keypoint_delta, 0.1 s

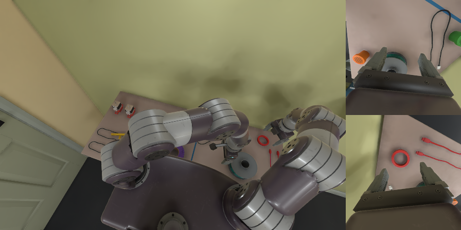R 553 802 326, -1 100 -1, 24 -1 -97, 86. L 262 776 222, 1 100 -1, 10 1 100, 86. Base. Camera 896, 0 86 50, 100 0 0

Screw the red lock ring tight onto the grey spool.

R501534510500499501505500502 L501500500499500500499500500 B500500500
